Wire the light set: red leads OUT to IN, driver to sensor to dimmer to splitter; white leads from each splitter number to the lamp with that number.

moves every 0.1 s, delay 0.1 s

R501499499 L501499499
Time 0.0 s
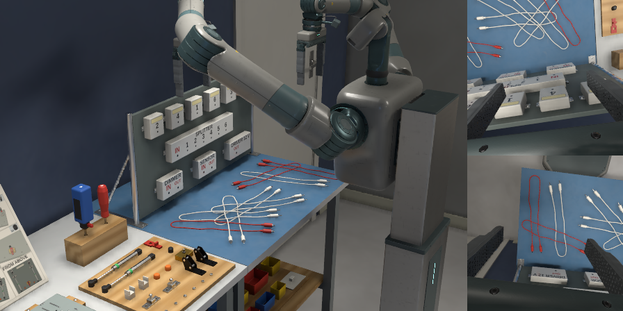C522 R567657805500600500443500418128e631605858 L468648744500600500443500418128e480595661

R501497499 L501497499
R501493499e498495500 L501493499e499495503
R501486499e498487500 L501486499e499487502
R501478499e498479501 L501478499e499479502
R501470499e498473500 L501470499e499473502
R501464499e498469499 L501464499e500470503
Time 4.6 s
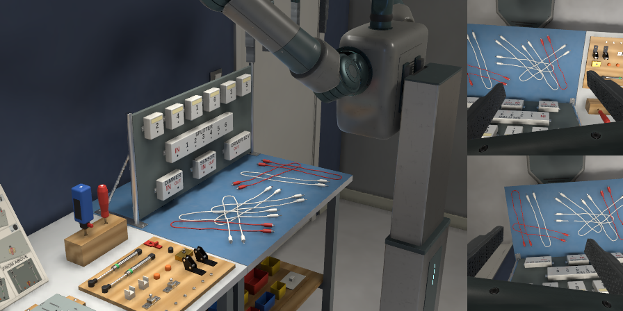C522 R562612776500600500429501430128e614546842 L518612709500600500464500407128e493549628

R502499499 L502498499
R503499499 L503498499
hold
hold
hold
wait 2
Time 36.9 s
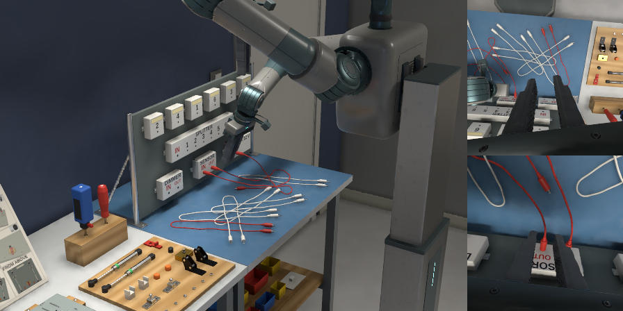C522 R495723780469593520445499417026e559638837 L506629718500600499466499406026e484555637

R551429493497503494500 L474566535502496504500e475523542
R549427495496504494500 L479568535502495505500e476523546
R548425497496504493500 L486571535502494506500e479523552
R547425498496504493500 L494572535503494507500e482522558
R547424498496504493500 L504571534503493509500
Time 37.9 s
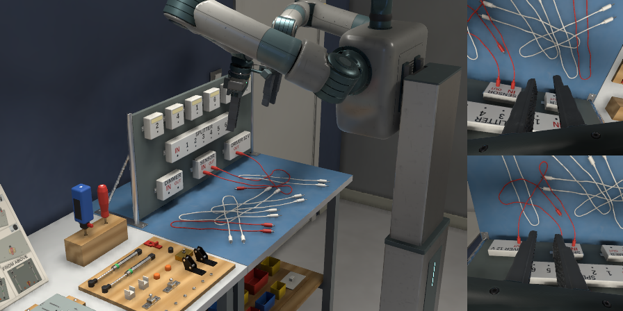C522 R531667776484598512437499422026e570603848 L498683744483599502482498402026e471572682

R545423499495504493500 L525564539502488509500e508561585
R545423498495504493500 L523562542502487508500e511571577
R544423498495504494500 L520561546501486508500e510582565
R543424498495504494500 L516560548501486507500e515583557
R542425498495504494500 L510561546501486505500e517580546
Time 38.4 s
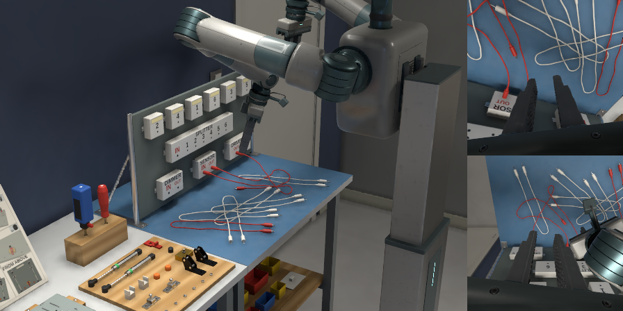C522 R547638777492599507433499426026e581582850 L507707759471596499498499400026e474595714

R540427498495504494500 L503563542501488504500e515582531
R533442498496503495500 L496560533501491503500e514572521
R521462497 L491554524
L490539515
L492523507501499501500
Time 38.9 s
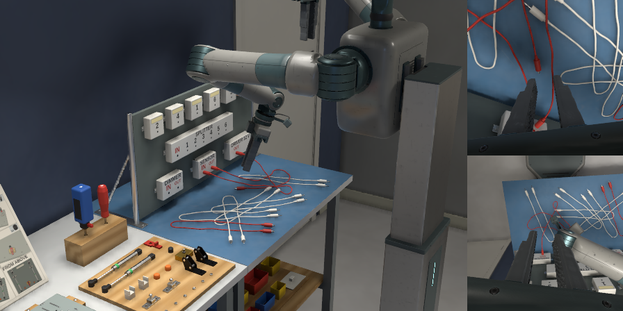C522 R561614777498600501429499429026e593568851 L509731775467594494514499401026e480624728

hold
hold
L500500499
hold
hold
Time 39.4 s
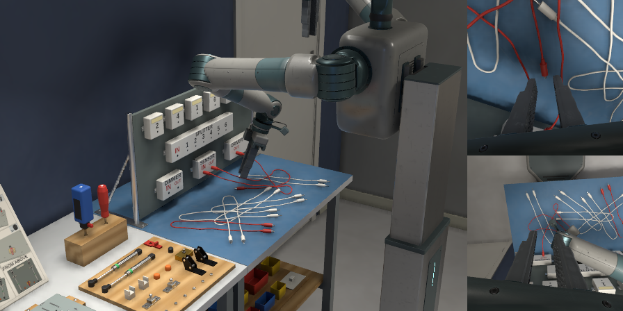C522 R562612777499600501429500429026e594567850 L507737777466594495515500401026e481629728

hold
hold
R499500497 L498499499
R499500496
L498499499
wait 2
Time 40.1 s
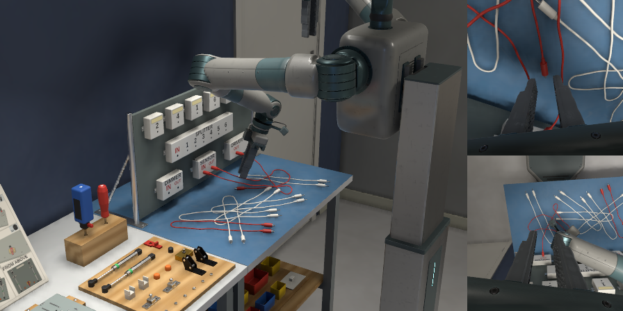C522 R561612776499600501429500429026e593567850 L506737778466594495515500401026e480629728

hold
R501499498500500500540 L500509499500501500500e500516496
R501499498500500500540 L500519499e501528494
R500499498500500500540 L500528498e502534493
R500499498500500500540 L500529498500501500500
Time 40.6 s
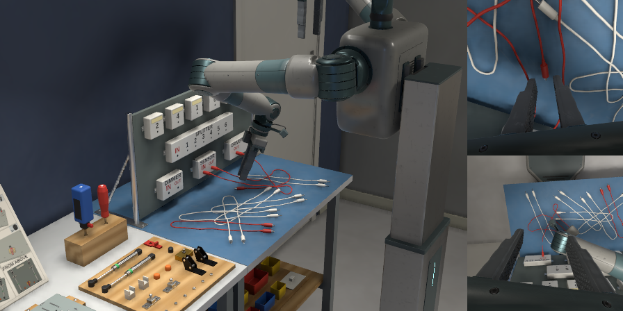C522 R561612776499600501429500429079e593567850 L506740778466594495514499401026e480632727

R500499498500500500540 L500526499
R501499498500500500521 L500521499
L501513499
L501507499
hold
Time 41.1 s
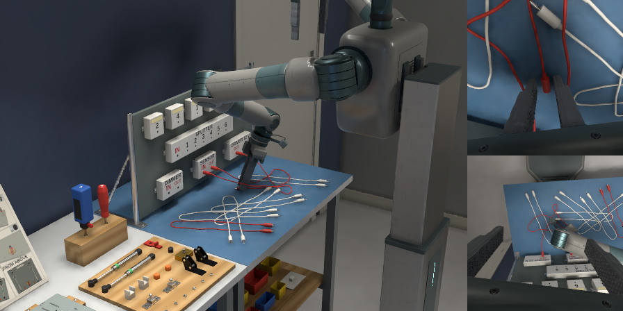C522 R561612776499600501429500429128e593567850 L506749777466594495513499401026e482641726

hold
hold
hold
L500499499500501500474
hold
hold
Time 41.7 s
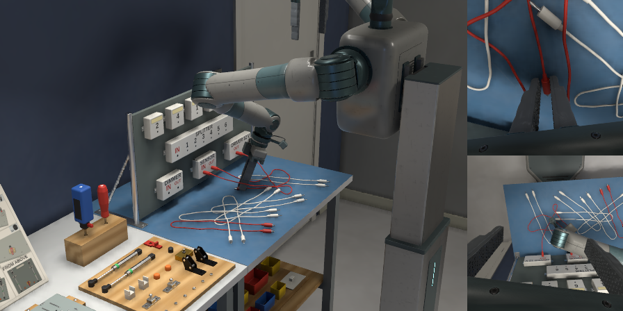C522 R561612776499600501429500429128e593567850 L506750778466594495513499401012e482642726

hold
L502489498
L504472497
L507452495e491468498
L510436493e489455498
L507432483500502500500
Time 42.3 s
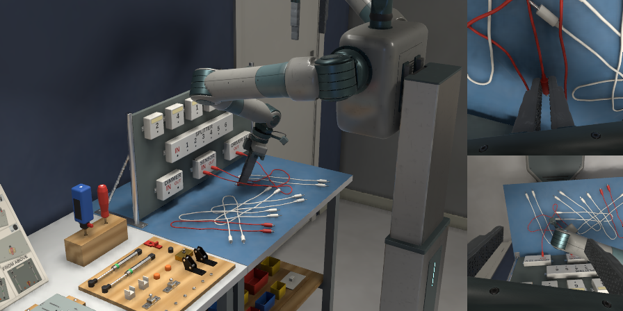C522 R561612776499600501429500429128e593567850 L507744777466594496512500401012e480638726

L500438469499507500500
L488452453499513500500
L475469441499518500500e467467441
L465482433500521500500e467471429
L460491430500523500500e468474418
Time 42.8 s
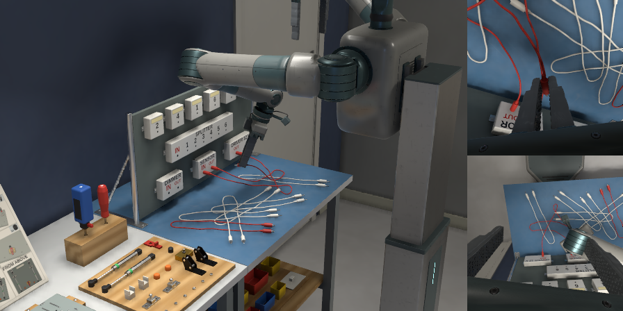C522 R561612776499600500429499429128e593568850 L505722766466594499501500400012e472621715

L459496430500524500500e472477411
L458499431499524500500
L456501434499524500500
L453504436499524500500e491483397
L448508444499523500500e498492397
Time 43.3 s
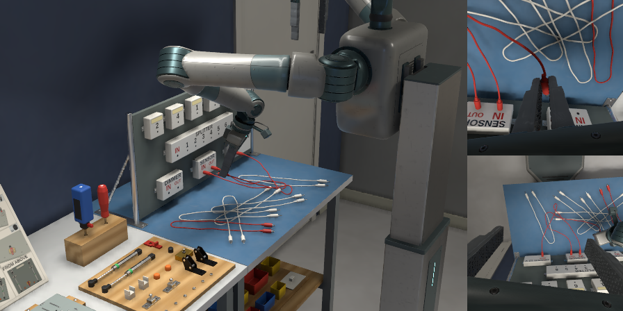C522 R561612776499600501429500429128e593568850 L489720740467594510470500405012e461612681

L441514456500521500500e505506405
L437521477500516501500e506523425
Re499502501 L436527501500510501500e505537457
R501500501 L442529518e502539487
L450527525e499530508
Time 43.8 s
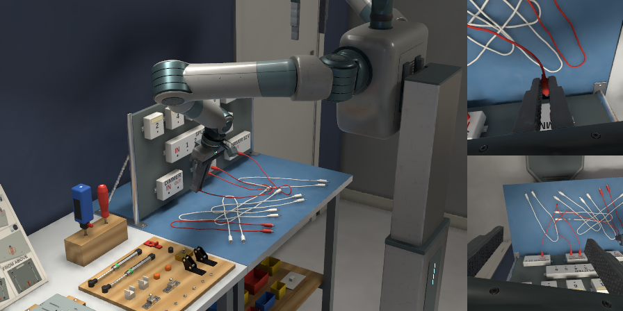C522 R561612775499600501429500429128e593568850 L466727725471594518447500415012e462615648

L464520523
hold
L492504507
hold
hold
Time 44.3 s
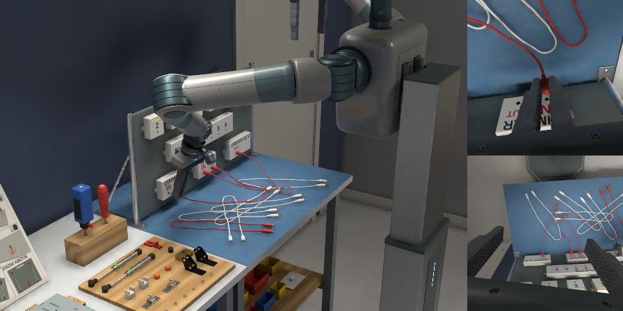C522 R561612776499600501429500429128e593568850 L452734732471594518446499416012e461623650

hold
L501499501
hold
hold
L503498501
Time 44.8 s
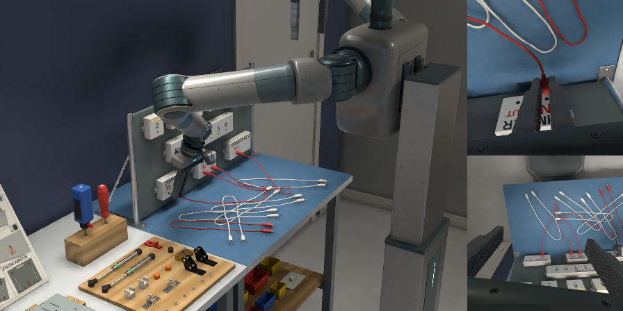C522 R561612776499600501429500429128e593568850 L452735733471594518446499416012e461623651

L503498501
hold
L502499501500501500500
hold
hold
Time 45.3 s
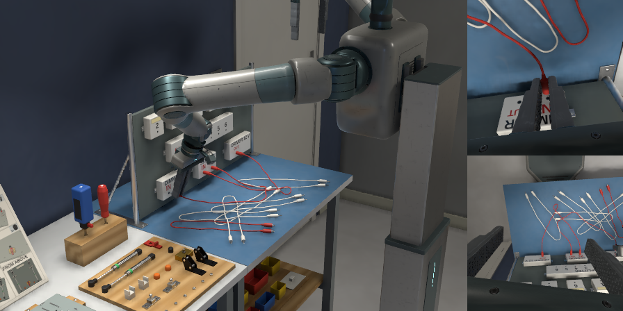C522 R561612776499600501429500429128e593568850 L452734733471594518445499416012e461623651

hold
L498499501
L495499502
L492499504
L491498505
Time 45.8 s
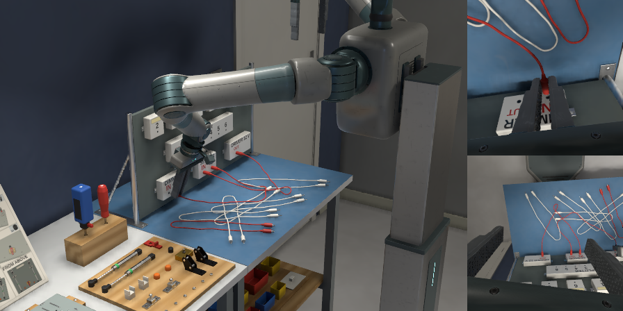C522 R561612776499600501429500429128e593568850 L451734733471594518445499417012e461623651

L491498506
L490497507
L487497509
L485497510
hold
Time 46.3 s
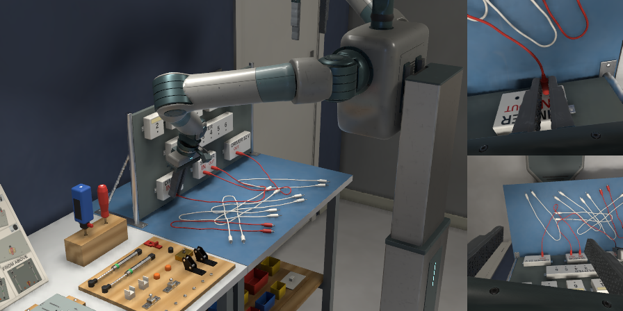C522 R561612775499600501429500429128e593568850 L449734735473595517445499417012e461623653

hold
L494498504
L497498502
L498498501
hold
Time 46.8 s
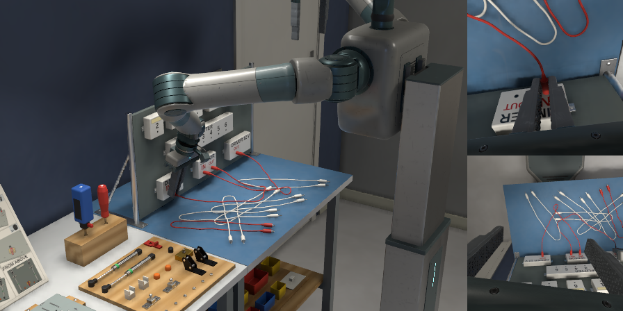C522 R561612776499600501429500429128e593568850 L449734735473595517445499417012e461623654

L498498502
hold
hold
L501499500500500500500
hold
hold
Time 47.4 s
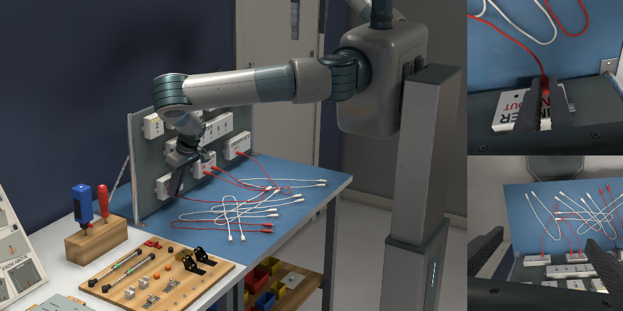C522 R561612776499600501429500429128e593568850 L449734735472594518445499417012e461623653

hold
hold
hold
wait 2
L501499500500500500514
hold
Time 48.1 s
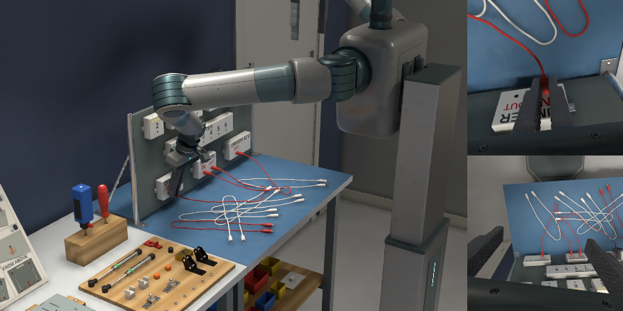C522 R561612776499600501429500429128e593568850 L449734735473595518445499417012e461623653

hold
hold
L503496499
L506489497501500502500
L513480492
L527473482
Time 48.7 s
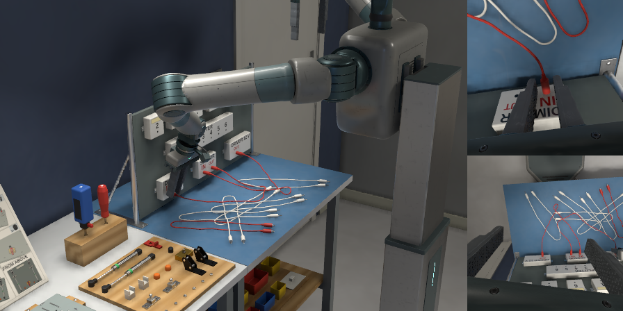C522 R561612776499600501429500429128e593568850 L449734735472594518445500417026e461623652

L542471474501503501500e505488471
L552476471501513500500e508495459
L556483472500524500500e511501456
L552490476500533500500e512503459
L547494482500538500500e512503462
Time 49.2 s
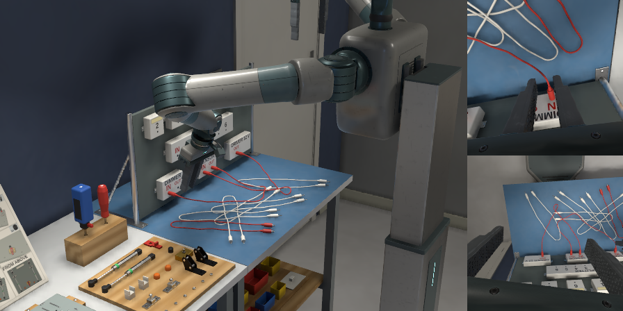C522 R561613776499600501429500429128e593568850 L463725726473594522437500423026e464620639

L543497486500541500500e512504466
L540498488500541499500e512504468
L538498490500542499500e511504474
L536498490500541500500e509501480
L535498491500542500500e507500484
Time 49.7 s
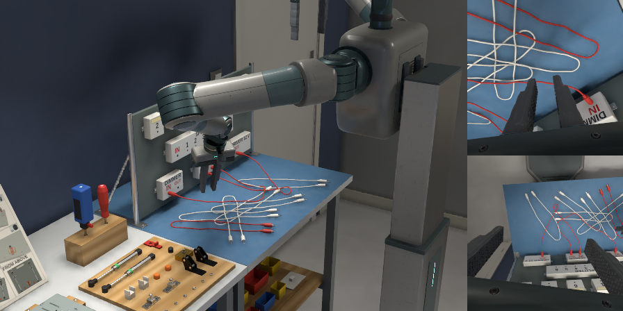C522 R561612776499600501429500429128e593568850 L479723720488594532406500465026e468622625

L534498492500542500500e505500489
L533499492500542500500e504502491
L533499492500541500500e502502497
L533499493500541500500e499500501
L532499493500541500500e498503504
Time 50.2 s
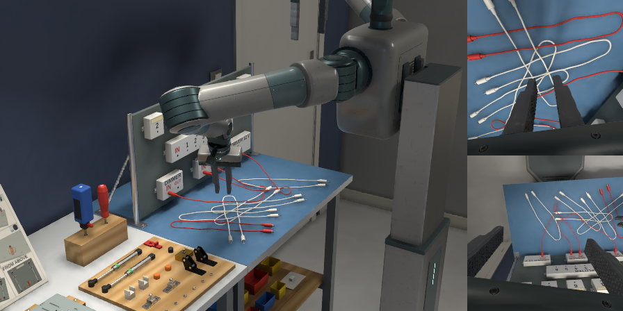C522 R561612776499600501429500429128e593568850 L492723717506594534402500520026e471622620

L532500493500542500500e495501511
L532501492500542500500
L533502493500542500500
L533503493500542500500
L532504493500541500500e490505526
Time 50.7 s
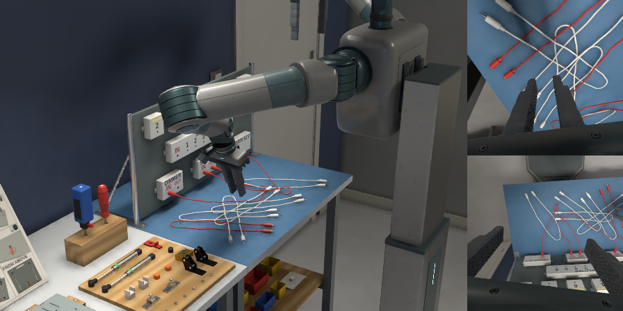C522 R561612776499600501429500429128e593568850 L504724714523594525427499568026e469622623

L532505492500541500500e491510528
L532507492500541499500e490510532
L532509492500542499500
L532514492500541500500
L531520493500539500500
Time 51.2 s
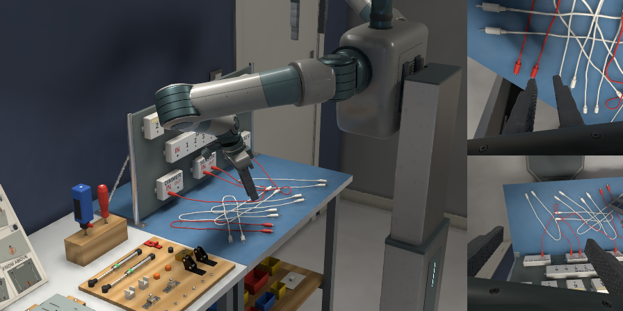C522 R561612776499600501429500429128e593567850 L516726711533594510473500596026e465625634

L526527494500533500500
L520530496500525500500
L513523497500516500500
L507513498
hold
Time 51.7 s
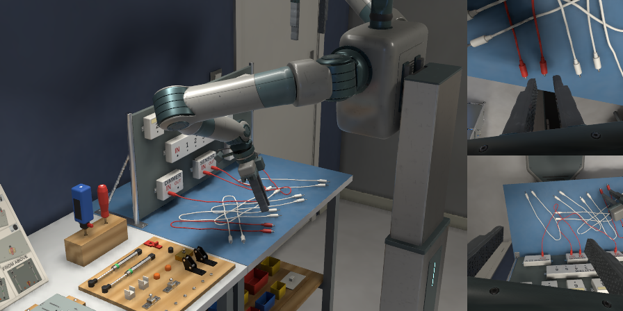C522 R561612776499600501429500429128e593568850 L525736709534594495515500599026e462631649

L502501499
hold
hold
L501509500e502511499
L502519500500499500500e504521497
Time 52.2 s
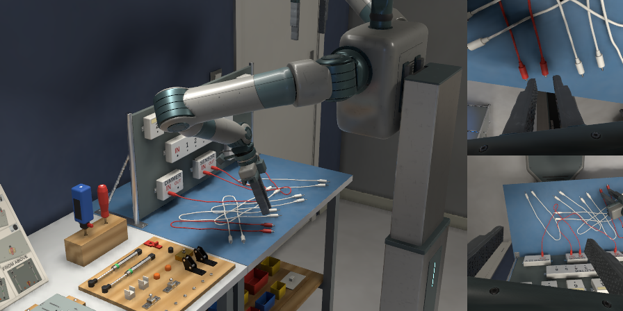C522 R561612776499600501429500429128e593567850 L525737709534594494518499598026e462632651

L502527499e505526497
L502529499
L501526499
L501521500
L501513500
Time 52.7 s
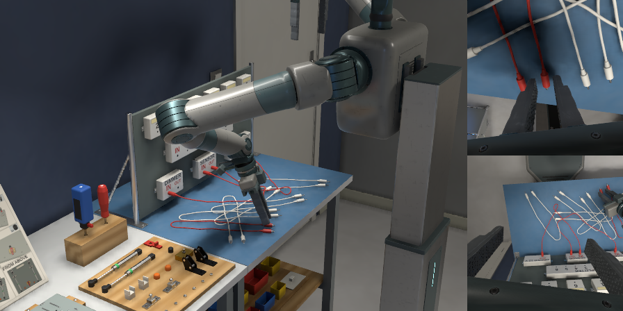C522 R561612776499600501429500429128e593568850 L526747708534594494517500599026e464640650

L501507500
hold
hold
hold
hold
L501499500500500500474
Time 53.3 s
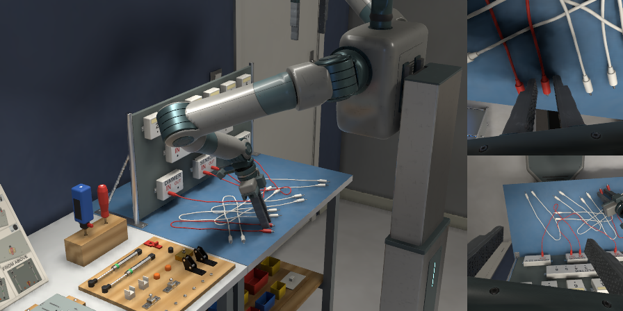C522 R561612776499600501429500429128e593568850 L526750708534594495517499599026e464642651

hold
hold
hold
L500490501500497500500
L497474502500491500500
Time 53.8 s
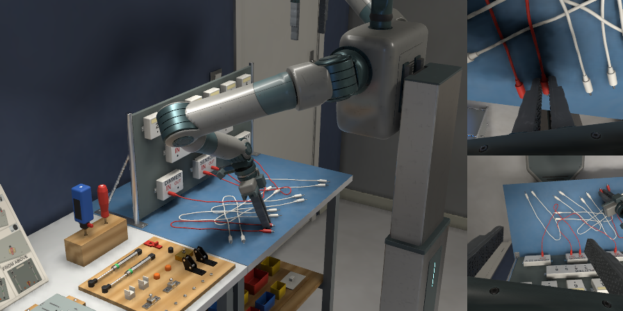C522 R561612776499600501429500429128e593568850 L526750709534594495517499599012e464642651

L492462504500482500500
L486458506500473500500
L483462507500466500500
L480468509500462500500
L479475510500460500500
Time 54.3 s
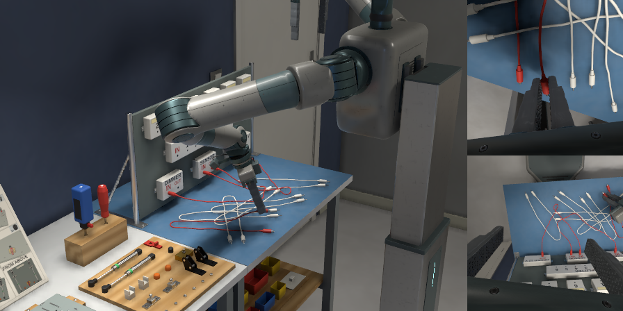C522 R561612776499600501429500429128e593568850 L521737711534594505488499599012e465636641

L478480510500459500500e509490467
L478483511500459500500
L479486510500459500500
L479487510500459500500
L479489510500459500500
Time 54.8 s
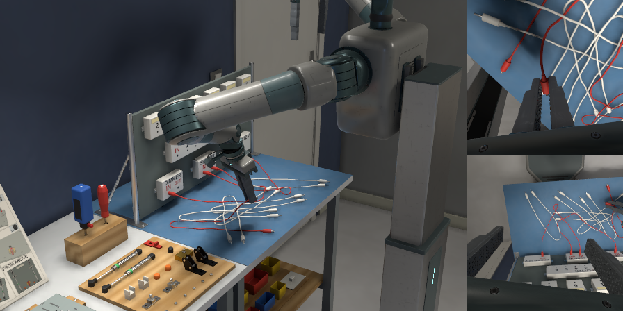C522 R561612776499600501429500429128e593568850 L512729714527594521438500578012e469632627

L479490510500459500500
L479492510500459500500
L478492511500459500500
L478493511501459500500
L478493511501459500500
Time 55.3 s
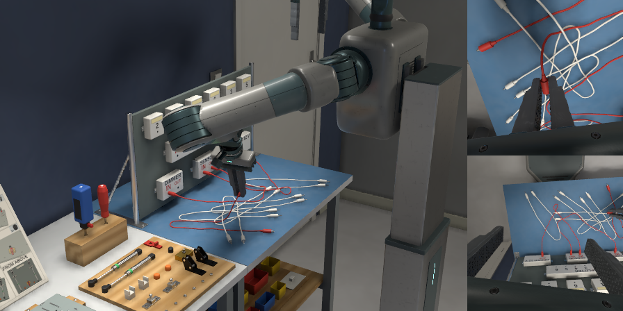C522 R561612776499600501429500429128e593568850 L503726718512594532406500535012e472634621

L478494511501459501500e499508505
L477494511500459501500e497511511
L476494512500459501500e495511516
L476495513500459500500
L474495513500458500500
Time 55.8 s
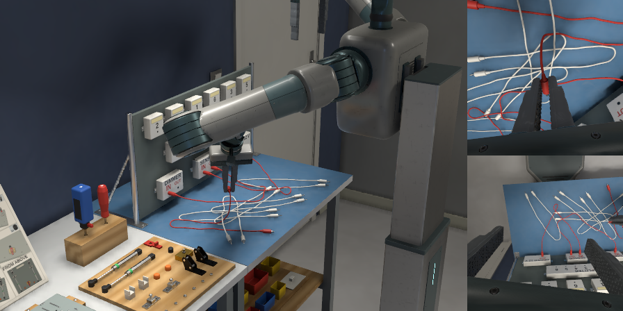C522 R561612776499600501429500429128e593568850 L494724723493594534402500481012e472638622

L473496514500458500500
L471497515500459500500
L467500518500459501500
L461504522500460501500e491515540
L454511528500467501500e491513540
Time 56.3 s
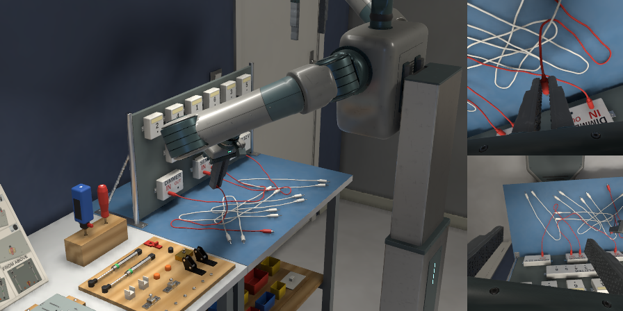C522 R561612776499600501429500429128e593568850 L482724728477594525426500433012e469644632

L447520533500478501500e493511538
L447526534e495510533
L452526531e497509528
L464520523
L479511514
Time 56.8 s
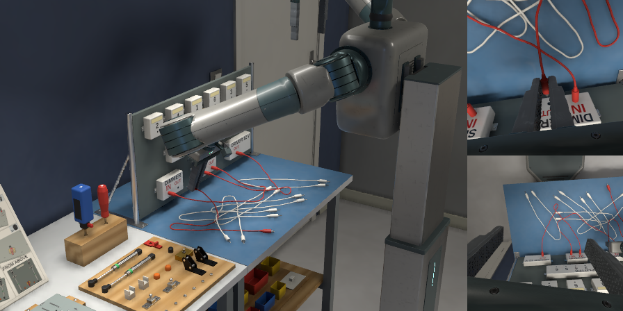C522 R561612776499600501429500429128e593567850 L463732740471594518445499417012e467649646

hold
hold
hold
L500499500
hold
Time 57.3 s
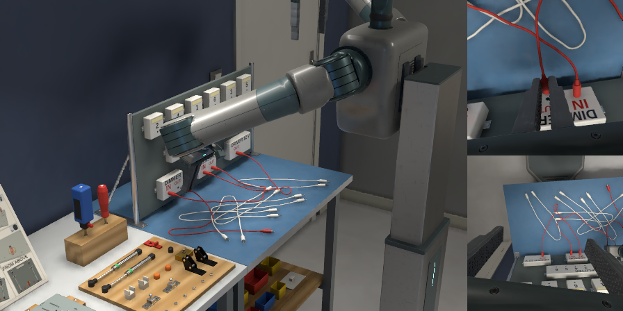C522 R561612776499600501429500429128e593567850 L459734743471594519445499417012e467650649

hold
L498499502
L495499504
L493499506
L491499507
